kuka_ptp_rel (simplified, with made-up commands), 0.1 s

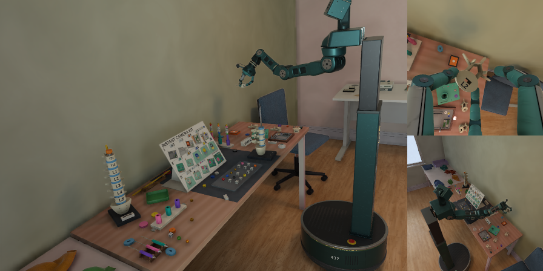R joints 25 72 51 40 -95 83, 739 -224 401, 50 -23 -83, -30 -95 8, 61, tips 0 -45 153, 43 25 153, -18 10 154. Torso joints 665. Base. Camera -235 1894 841, 52 -79 -33, -85 -51 -12

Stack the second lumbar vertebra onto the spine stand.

PTP_REL {A1 -0.03, A2 0.16, A3 -0.50, A4 -0.04, A5 0.24, A6 -0.18}
GRIP(45.9)
SET_base({forward -24.0, left -0.6, turn_left 3.57})
